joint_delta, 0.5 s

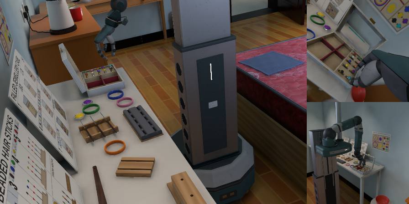R joints -91 66 120 -39 0, 38 425 97, 0 -7 -100, -2 100 -7, 16, tips 15 23 125, 15 65 126, 6 43 74. Torso joints 881. Base. Camera -1457 599 615, 86 -20 -47, -30 -94 -14

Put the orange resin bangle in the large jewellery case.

R499500500500500484t501524494i503479493m500500496 B415500503
